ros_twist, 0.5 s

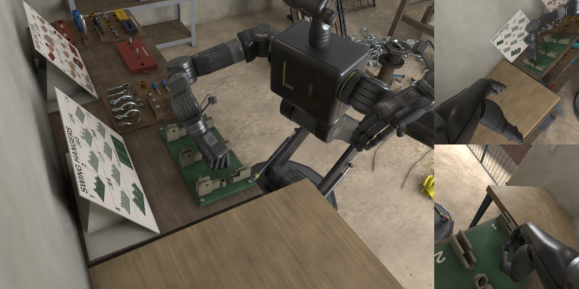R 499 7 26, 1 1 -100, -16 99 0, 3, tips 18 33 106, 19 58 108, 7 45 66, -10 41 59, -22 41 54. L 326 367 311, 0 0 -100, -87 49 0, 96, tips 15 12 123, 21 -106 124, 4 -106 125, -13 -107 122, -28 -104 102. Base. Camera 999 546 861, -48 -52 -71, -75 67 2

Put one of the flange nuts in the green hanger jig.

right_twist: {linear: {x: 0.017, y: 0.034, z: 0.029}, angular: {x: 0.05, y: -0.09, z: -0.68}}
right_gripper: {position: 0.000}
right_thumb: {thumb_x: 0.000, thumb_y: 0.000, thumb_z: 0.000}
right_index: {index_x: 0.000, index_y: 0.000, index_z: 0.000}
right_middle: {middle_x: 0.000, middle_y: 0.000, middle_z: 0.000}
right_ring: {ring_x: 0.000, ring_y: 0.000, ring_z: 0.000}
right_little: {little_x: 0.000, little_y: 0.000, little_z: 0.000}
left_twist: {linear: {x: 0.000, y: 0.000, z: 0.000}, angular: {x: 0.00, y: 0.00, z: 0.00}}
left_gripper: {position: 0.096}
left_thumb: {thumb_x: 0.000, thumb_y: 0.000, thumb_z: 0.000}
left_index: {index_x: 0.000, index_y: 0.000, index_z: 0.000}
left_middle: {middle_x: 0.000, middle_y: 0.000, middle_z: 0.000}
left_ring: {ring_x: 0.000, ring_y: 0.000, ring_z: 0.000}
left_little: {little_x: 0.000, little_y: 0.000, little_z: 0.000}
cmd_vel: {linear: {x: 0.000, y: 0.000}, angular: {z: 0.000}}
